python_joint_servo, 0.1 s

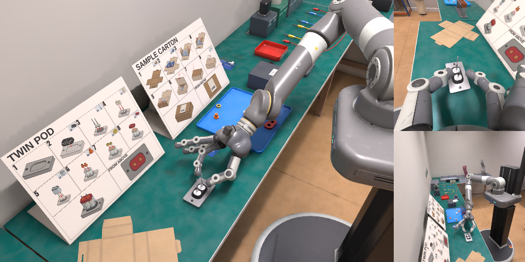R joints 79 90 49 133 11 -6 -40, 478 104 70, 46 72 -53, 86 -51 6, 28, tips 0 -27 176, 30 124 157, 0 24 178, -30 125 157. Torso joints 818. Camera 289 750 880, 23 -69 -68, -95 -31 -1
arm.servo_j([1.381, 1.564, 0.862, 2.327, 0.200, -0.101, -0.702])
arm.gripper.move(0.028)
arm.move_thumb(0.000, -0.027, 0.176)
arm.move_index(0.030, 0.124, 0.157)
arm.move_middle(0.000, 0.024, 0.178)
arm.move_ring(-0.030, 0.125, 0.157)
torso.move(0.818)

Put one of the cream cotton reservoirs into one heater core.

arm.servo_j([1.398, 1.510, 0.874, 2.352, 0.220, -0.098, -0.680])
arm.gripper.move(0.030)
arm.move_index(0.030, 0.124, 0.158)
arm.move_ring(-0.030, 0.124, 0.158)
